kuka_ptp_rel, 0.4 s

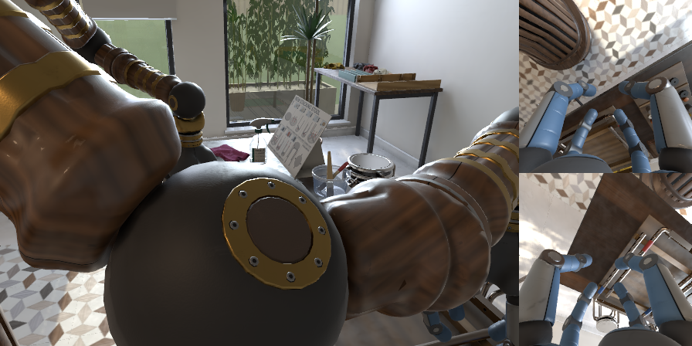R joints 38 54 -79 75 53 -90 -47, 764 -240 262, 0 0 -100, 18 98 0, 65, tips 0 -47 179, 37 0 179, 0 37 179, -37 0 179. L joints 85 60 -129 127 42 -82 -19, 396 289 203, 0 0 -100, -26 97 0, 64, tips 0 47 179, 37 0 180, 0 -37 179, -37 0 180. Torso joints 594. Base. Camera 383 -583 685, 19 90 -40, 98 -20 1

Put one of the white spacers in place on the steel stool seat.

R: PTP_REL {A1 0.14, A2 -0.06, A3 -0.04, A4 0.24, A5 -0.05, A6 -0.10, A7 0.08}
R: GRIP(36.2)
R: SET_thumb({thumb_x 0.0, thumb_y 16.0, thumb_z 0.6})
R: SET_index({index_x -5.0, index_y 0.0, index_z 0.8})
R: SET_middle({middle_x 0.0, middle_y -5.0, middle_z 0.8})
R: SET_ring({ring_x 5.0, ring_y 0.0, ring_z 0.8})
L: GRIP(30.9)
L: SET_thumb({thumb_x 0.0, thumb_y -13.3, thumb_z -4.7})
L: SET_index({index_x -16.2, index_y 0.0, index_z -7.6})
L: SET_middle({middle_x 0.0, middle_y 16.3, middle_z -7.6})
L: SET_ring({ring_x 16.3, ring_y 0.0, ring_z -7.6})
